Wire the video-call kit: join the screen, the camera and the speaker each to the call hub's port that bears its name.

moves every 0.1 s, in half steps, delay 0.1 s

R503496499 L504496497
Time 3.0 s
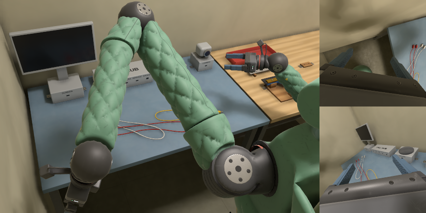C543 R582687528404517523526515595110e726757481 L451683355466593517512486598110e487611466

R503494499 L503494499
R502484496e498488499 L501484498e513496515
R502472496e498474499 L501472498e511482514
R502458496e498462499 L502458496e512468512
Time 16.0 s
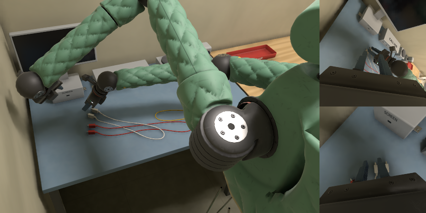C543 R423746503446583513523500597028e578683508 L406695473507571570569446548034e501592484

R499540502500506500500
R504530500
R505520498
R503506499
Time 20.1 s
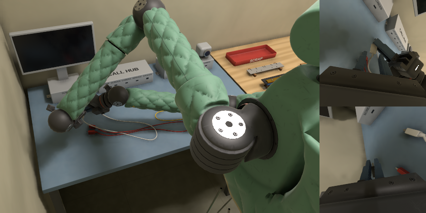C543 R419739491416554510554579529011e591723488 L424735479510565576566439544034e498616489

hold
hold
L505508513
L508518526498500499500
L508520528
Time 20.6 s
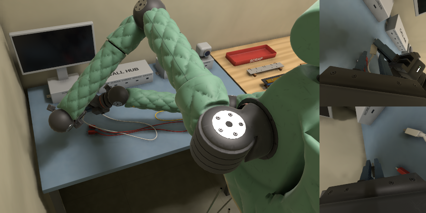C543 R419739491416554510554579529011e591723488 L424737481510565575566439544034e499616489

L506512520501498498500
L506506512
L503498504500500500500
L503496499
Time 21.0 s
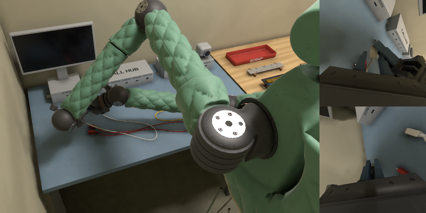C543 R419739491416554510554579529011e591723488 L425740485510565576565438544034e500618490

L503496499500500500466
hold
hold
hold
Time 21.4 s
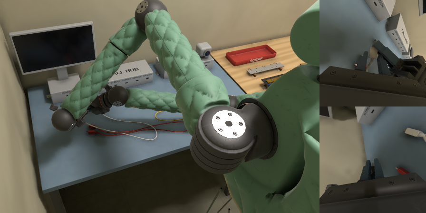C543 R419739491416554510554579529011e591723488 L425740485510565575565438544021e500618490

hold
hold
R503496499500500500517
hold
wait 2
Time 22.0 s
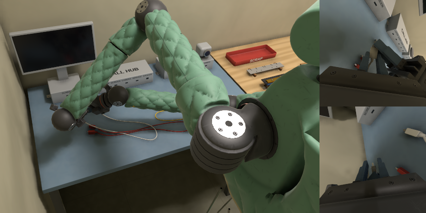C543 R419739491417554510554579529028e591722488 L425740485510565575565438544020e500618490

R504494500
R516480517
R528466534499500502506 L503496499499500502500
R533466533496496503500 L499498502496502509500
R531474519495492502500e521476535 L494500508494504517500
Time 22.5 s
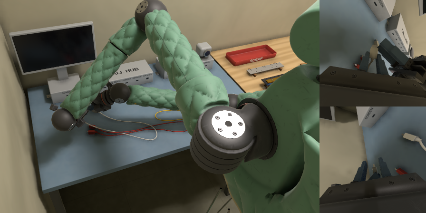C543 R422736495416554510554579529034e594722491 L425740485510565575565438544020e500618490

R538478509492488503500 L482506523491506524500
R549480504489486504500 L468512538488508530500
R558486499487486505500 L458520555484508532500
R563484495488486506500 L447522570485508535500e534548512
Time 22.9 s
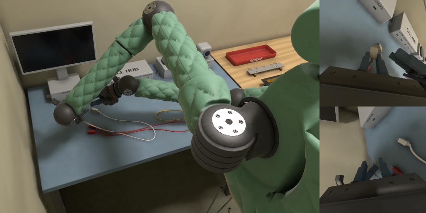C543 R430732498415553501550581528034e602720498 L421742489503571570576452545020e507622492

R562488490489486504500 L443524577486508533500
R560490487489486504500 L442524579486508533500
R554494484488484506500 L445528578486508533500e518564504
R552492485488484506500e542498527 L448526577488508534500e514560502
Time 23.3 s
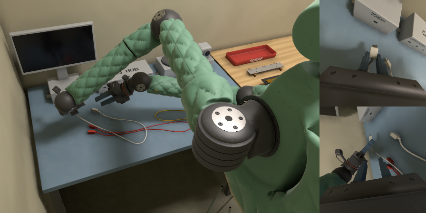C543 R442730496414549488545585526034e614720503 L409748505490577563587476543020e515631495

R535494488489486504500e526488519 L462518561489506528500
R518492491491488505500e510484511 L474508545491504522500
R509500491 L488508521496502513500
hold
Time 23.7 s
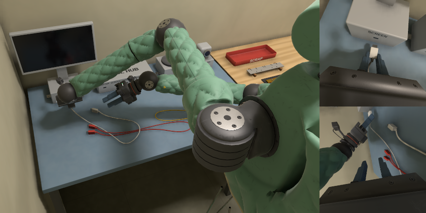C543 R449729494414545476540589524034e622720507 L400753519478579557592498540020e519639495

hold
hold
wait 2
R504496500 L504494500
R504496502 L504492500
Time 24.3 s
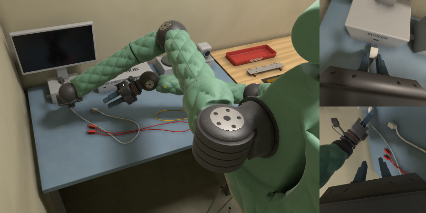C543 R450729494414544475539589524034e622720508 L399753520476579557592500539020e520641495

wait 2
R504496497
hold
L501496503
L497498512
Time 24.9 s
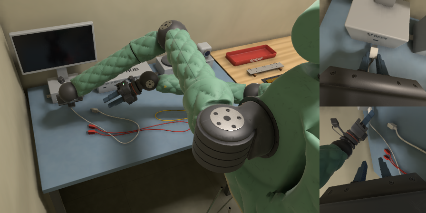C543 R450729494414544475539589524034e622720508 L400753520476579557592500539020e520640495

L494500517
L493498514
L495496511
L497494512
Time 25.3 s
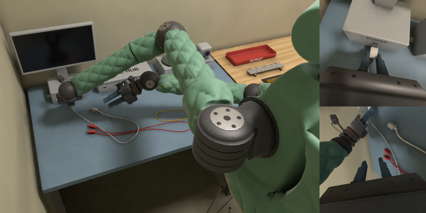C543 R450729494414544475539589524034e622720508 L398753523476579557592500539020e519641495

L497494510
hold
hold
L497496512
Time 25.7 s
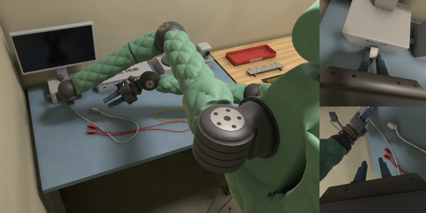C543 R450729494414544475539589524034e622720508 L398753524476579556592500539020e518641495

L493496519
L491496522
L491496524
L493496519
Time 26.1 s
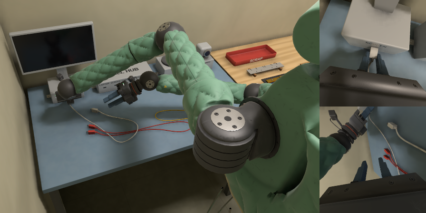C543 R450729494414544475539589524034e622720508 L397753525476579556592500539020e518642495

L494496517
L497496507e488506497
L502496496e490504497
L503496495
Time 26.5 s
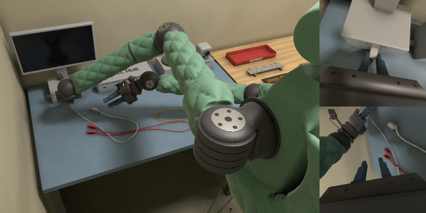C543 R450729494414544475539589524034e622720508 L397753525476580556592500539020e517642495

hold
R504494495500500500500
hold
L504494497500500500519
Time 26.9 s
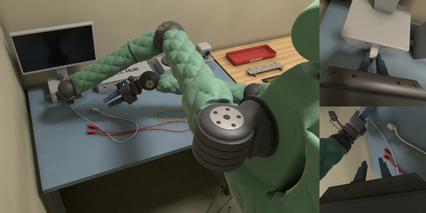C543 R450729495414545475539589524034e622719508 L397753525476579557592500539020e518641495

hold
hold
hold
L504490495
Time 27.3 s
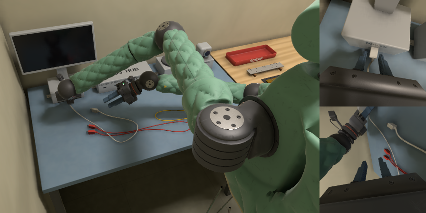C543 R450729494414545475539589524034e622719508 L397753525476579557592500539039e518641495

R503496499 L509468486
R502496501501502498500 L514442476500500500489
R505492503501504498500 L517440473498498499500
R507490503501506498500e495498502 L522454477495494496500e510470503
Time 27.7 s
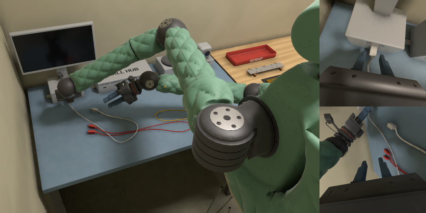C543 R450729494414545475540589524034e622719508 L398747522476579557592500539039e520637496

R507492508500506496500e496498503 L523470480490486489500
R506490510500504496500 L523484484486480482500
R508488511501504498500 L527494486484476479500
R510488511501504498500 L530496488481476480500
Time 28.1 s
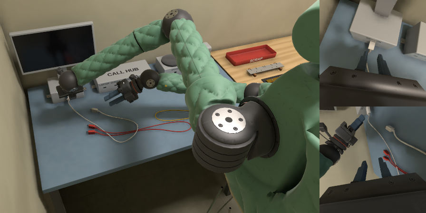C543 R451728496415547478543588522034e623719508 L403741518477584550588496548028e524629496

R510488511502504496500 L534496490481476480500
R510486511502504496500 L534500490484476479500
R508488511501504498500 L534502490484476479500
R508488511501504498500 L536506489482476478500
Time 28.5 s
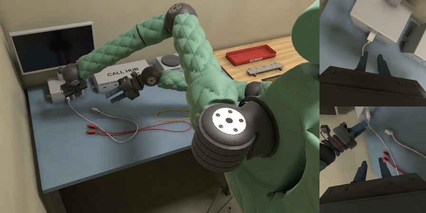C543 R452726499415549481545587522034e624718510 L409741516483592535577490563028e527624497

R510488511501504498500 L537506491481476480500e496506500
R510486511501504498500 L537508493481476480500
R510488511501504498500 L534506494484476479500
R510488511501504498500 L535508492484476479500
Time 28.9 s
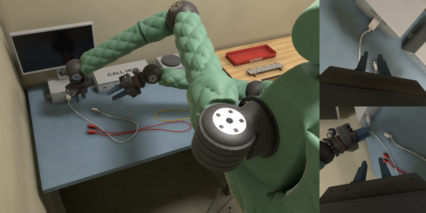C543 R454724502415550484547586521034e625717510 L416744515493598520563489577028e528622497

R510488511501504498500 L532508493484476479500
R510488511502504496500 L531508495482476478500
R510488511502504496500 L529506496482476478500
R508488511501504498500 L527504495483476481500
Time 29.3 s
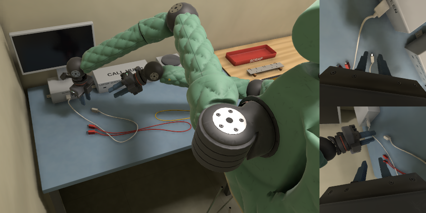C543 R455722505416552487549585520034e626716511 L422746514506600508546491588028e527624497

R507490508501506498500 L522502495483476481500
R506490505502506496500 L518500495484476479500
R504492502 L513500495486480482500
R502494501501502498500 L510498498491486487500
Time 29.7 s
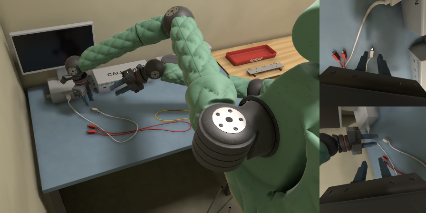C543 R456721507416554491552583518034e626716512 L426747513520598497529497596028e523627496

L505496498495492493500
L503496499
hold
hold
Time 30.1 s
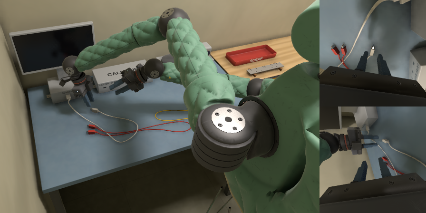C543 R456720507417555492553583518034e626716512 L427748513526596494522500598028e521628496

L503512499500498500500
L503530499
L504542497
L503538499
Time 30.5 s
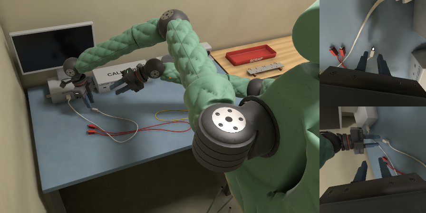C543 R456720507417555492553583518034e626716512 L428751513527596494521500598028e520631496

L504532497
L503518499502498501500
L504508497
hold
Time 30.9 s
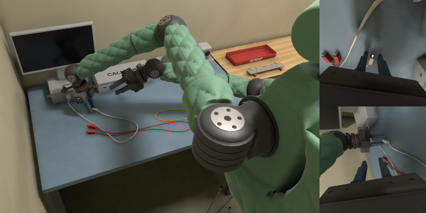C543 R456720507417555492553583518034e626716512 L428758513527596494521500598028e519635495

hold
L501496498500500500472
hold
hold
